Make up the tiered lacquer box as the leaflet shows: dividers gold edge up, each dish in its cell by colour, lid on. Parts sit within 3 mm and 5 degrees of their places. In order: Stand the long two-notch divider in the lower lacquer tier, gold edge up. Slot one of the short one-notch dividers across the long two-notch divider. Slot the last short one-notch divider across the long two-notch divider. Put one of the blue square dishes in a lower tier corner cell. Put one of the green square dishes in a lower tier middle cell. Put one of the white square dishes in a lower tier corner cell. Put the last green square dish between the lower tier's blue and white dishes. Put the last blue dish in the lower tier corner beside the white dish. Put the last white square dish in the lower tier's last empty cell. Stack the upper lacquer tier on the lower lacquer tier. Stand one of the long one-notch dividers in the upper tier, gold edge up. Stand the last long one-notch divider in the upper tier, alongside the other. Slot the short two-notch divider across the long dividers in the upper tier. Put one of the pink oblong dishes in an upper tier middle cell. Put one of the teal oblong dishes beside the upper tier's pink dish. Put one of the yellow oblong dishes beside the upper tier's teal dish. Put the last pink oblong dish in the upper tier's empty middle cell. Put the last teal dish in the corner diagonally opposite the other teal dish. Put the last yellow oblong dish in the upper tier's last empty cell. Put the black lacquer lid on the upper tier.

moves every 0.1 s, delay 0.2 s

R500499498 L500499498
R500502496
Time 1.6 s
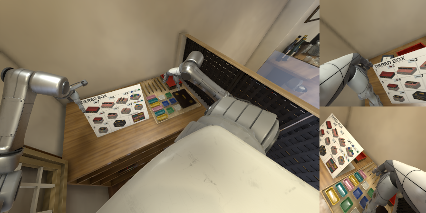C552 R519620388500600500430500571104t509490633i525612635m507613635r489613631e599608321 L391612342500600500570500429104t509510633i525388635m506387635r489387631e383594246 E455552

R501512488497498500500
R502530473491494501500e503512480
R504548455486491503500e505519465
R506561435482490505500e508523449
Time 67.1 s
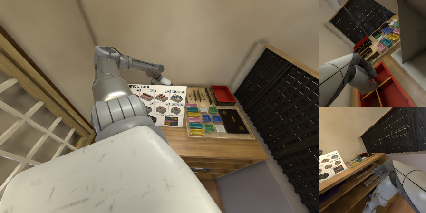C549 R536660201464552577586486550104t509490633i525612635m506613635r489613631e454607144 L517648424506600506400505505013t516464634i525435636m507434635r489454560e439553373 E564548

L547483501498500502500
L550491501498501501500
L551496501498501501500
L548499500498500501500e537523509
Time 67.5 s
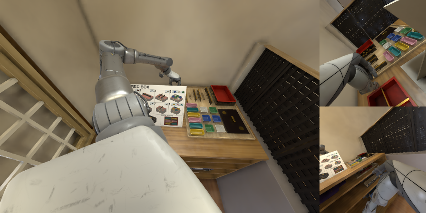C549 R536660201464552577586486550104t509490633i525612635m506613635r489613631e454607144 L535638425502600503400502505013t516464634i525435636m507434635r489454560e449557376 E564548

L542500499499500501500
L534502499500500501500
L526505499
L514503499
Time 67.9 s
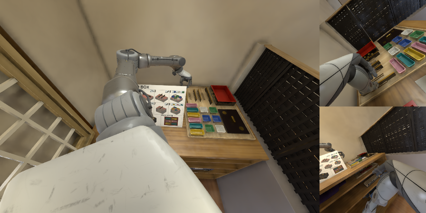C549 R536660200464552577586486550104t509490633i525612635m506613635r489613631e453607144 L553638425501600500400501505013t516464634i525435636m507434635r489454560e461564379 E564548

hold
hold
hold
hold
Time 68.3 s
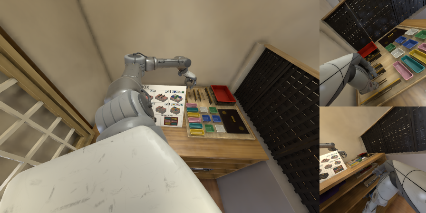C549 R536660201464552577586486550104t509490633i525612635m506613635r489613631e453607144 L560640425500600500400500505013t516464634i525435636m507434635r489454560e467568379 E564548

hold
Le501494501
Le505484504
L500498499e506479504
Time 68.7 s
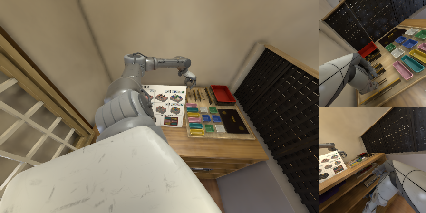C549 R536660201464552577586486550104t509490633i525612635m506613635r489613631e453607144 L560640425500600500400500505013t516464634i525435636m507434635r489454560e467567379 E564548

Le508479504
Le508479503
Le508479502
Le508483502
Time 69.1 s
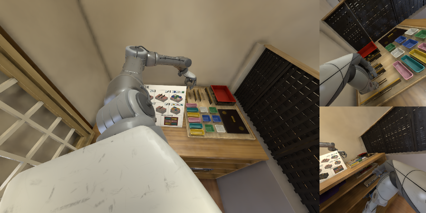C549 R536660201464552577586486550104t509490633i525612635m506613635r489613631e454607144 L561640425500600500400500505013t516464634i525435636m507434635r489454560e470558381 E564548

Le509483502
Le511484502
hold
L499499498
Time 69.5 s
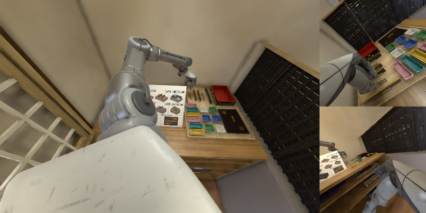C549 R536660201464552577586486550104t509490633i525612635m506613635r489613631e453607144 L560640426500600500400500505013t516464634i525435636m507434635r489454560e474550382 E564548

hold
hold
hold
L513499499r500503511e514502501
L527499500
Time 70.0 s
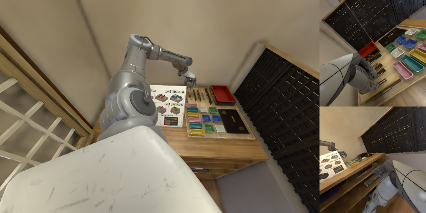C549 R536660201464552577586486550104t509490633i525612635m506613635r489613631e453607144 L560640425500600500400500505013t516464634i525435636m507434635r489454560e474549382 E564548

L538500500
L544502500
L547505501
L545509501
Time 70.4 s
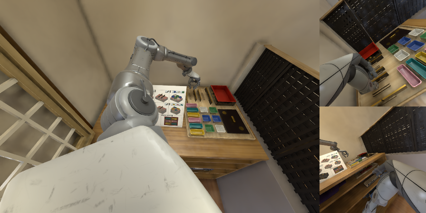C549 R536660201464552577586486550104t509490633i525612635m506613635r489613631e453607144 L573640426500600499400500506014t516464634i525435636m507434635r489457571e488554382 E564548

L533517500501499500500
L520523499e532521491
L508526499e522519492
L502522499501500500500
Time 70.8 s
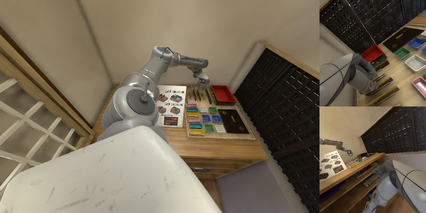C549 R536660201464552577586486550104t509490633i525612635m506613635r489613631e453607144 L589647426500600499400500505014t516464634i525435636m507434635r489457571e505564378 E564548

L499513499
hold
hold
hold
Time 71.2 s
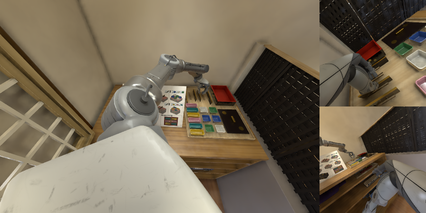C549 R536660200464552577586486550104t509490633i525612635m506613635r489613631e453607144 L591655426499600499400500505014t516464634i525435636m507434635r489457571e508569376 E564548

L500509499
L500519499
L500522499
L500517499
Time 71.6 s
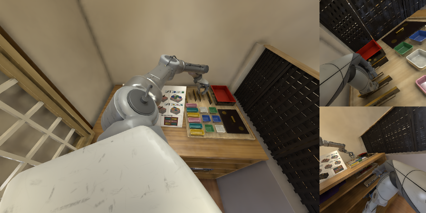C549 R536660201464552577586486550104t509490633i525612635m506613635r489613631e453607144 L591658427500600500400500505014t516464634i525435636m507434635r489457571e511572375 E564548

L499509498
hold
hold
hold
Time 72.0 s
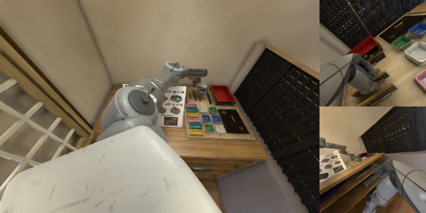C549 R536660201464552577586486550104t509490633i525612635m506613635r489613631e453607144 L591665427500600499400500505014t516464634i525435636m507434635r489457571e514577372 E564548

Lt500498500i500503500m500501501
Lt501495500i500506500m500504501
Lt501495500i500506500m500505500
Lt501495500i500507500m500506500
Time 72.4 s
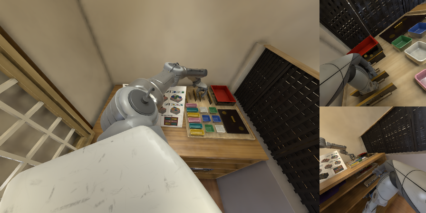C549 R536660201464552577586486550104t509490633i525612635m506613635r489613631e453607144 L591665427500600500400500505010t516462634i525438636m507436636r489457571e514577372 E564548

Lt501495500i500506500m500506500
Lt500500499i500502499m500506500
Lt501495498i499505498m499502498
Lt502486495i498508497m499504497r500499497
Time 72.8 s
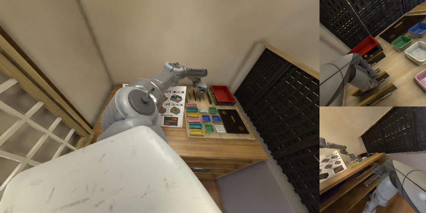C549 R536660201464552577586486550104t509490633i525612635m506613635r489613631e453607144 L591664427500600500400500505002t517460635i526442637m507442636r489457571e514576372 E564548

Lt503477492i498511496m499506496r500500497
Lt502478491i497511495m499508495r500500497
Lt502479492i497513495r500500497
Lt502479492i496513495r500500497
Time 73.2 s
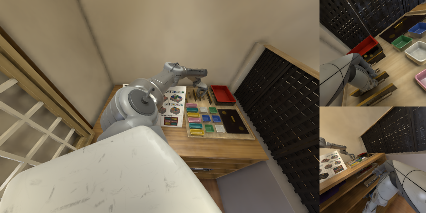C549 R536660201464552577586486550104t509490633i525612635m506613635r489613631e453607144 L591664427500600500400500505000t517458634i526443636m506442635r489457568e514577372 E564548

Lt502480492m500509496r500500497
Lt502479492r500499497
Lt502479491r500499497
L499497499501500499500t502479492r500499497
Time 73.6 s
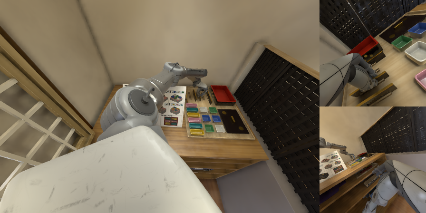C549 R536660201464552577586486550104t509490633i525612635m506613635r489613631e453607144 L591664427500600500400500505000t517457634i526443636m507442635r489456565e514577372 E564548

L499490499t502479492m499508496r500499497
L499481498t502479492
L500473498t502479492r500499499
L499471498t502479492r500499499e491479509
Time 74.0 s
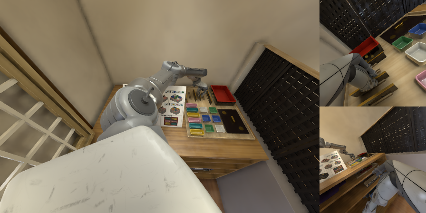C549 R536660201464552577586486550104t509490633i525612635m506613635r489613631e453607144 L591661427500600500400500505000t517457634i526443636m506442635r489455561e510573374 E564548

L499480498t501479492
L500492498t501479491
Lt501479491m500508496
Lt501479491
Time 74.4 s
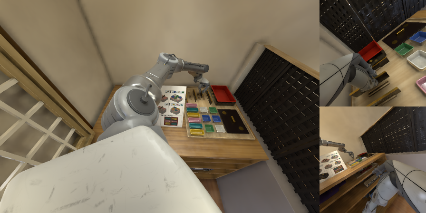C549 R536660201464552577586486550104t509490633i525612635m506613635r489613631e453607144 L591653427500600501400500505000t517457634i526443636m506442635r489454560e507567377 E564548

Lt501479492i497514494
Lt501480492e499506500
Lt501479492e496511499
Lt501479492i495512495e495515499
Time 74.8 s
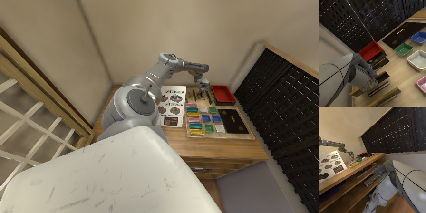C549 R536660201464552577586486550104t509490633i525612635m506613635r489613631e453607144 L591653427500600500400500505000t517458634i527444636m507442635r489454560e507568377 E564548

Lt501479492e495515498
Lt501479492e497515498
Lt501479492
Lt501479492
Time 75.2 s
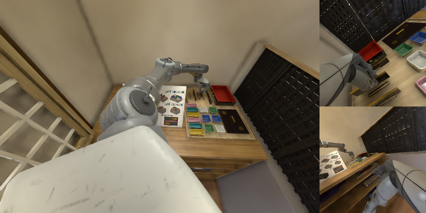C549 R536660201464552577586486550104t509490633i525612635m506613635r489613631e453607144 L591653427500600500400500505000t517457634i525443636m507442635r489454560e504574376 E564548

Lt501479492
Lt501479491
Lt501479491
L498496500t500479491
L491490504t500480492
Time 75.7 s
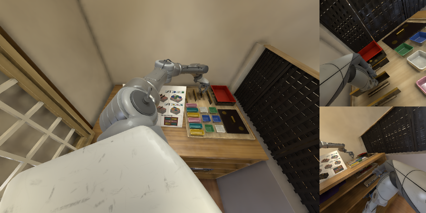C549 R536660201464552577586486550104t509490633i525612635m506613635r489613631e453607144 L591653427500600500400500505000t517457634i525443636m507442635r489454560e504574376 E564548

L482485508500499500500t500480492
L471486514t500480492
L462490520t500480492
L457493524t500480492
